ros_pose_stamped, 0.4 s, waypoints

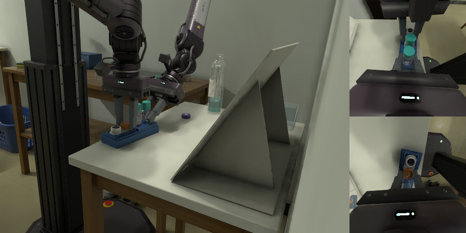R 255 -81 50, 0 0 -100, -99 -16 0, 28. L 264 -7 47, -9 -78 -61, -99 11 0, 26. Base. Camera 691 -599 289, -47 83 -31, 86 51 5
right_pose: {position: {x: 0.2553, y: -0.0812, z: 0.0496}, orientation: {x: 0.763, y: -0.647, z: 0.000, w: 0.001}}
right_gripper: {position: 0.0282}
left_pose: {position: {x: 0.2641, y: -0.0065, z: 0.0474}, orientation: {x: 0.602, y: -0.667, z: 0.292, w: 0.328}}
left_gripper: {position: 0.0259}
base: {forward: 0.0000, left: 0.0000, turn_left: 0.000}

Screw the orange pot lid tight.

right_pose: {position: {x: 0.2560, y: -0.0820, z: 0.0496}, orientation: {x: 0.434, y: -0.901, z: -0.001, w: 0.002}}
right_gripper: {position: 0.0000}
left_pose: {position: {x: 0.2643, y: -0.0073, z: 0.0475}, orientation: {x: 0.602, y: -0.670, z: 0.289, w: 0.324}}
left_gripper: {position: 0.0011}
base: {forward: 0.0004, left: 0.0002, turn_left: 0.000}
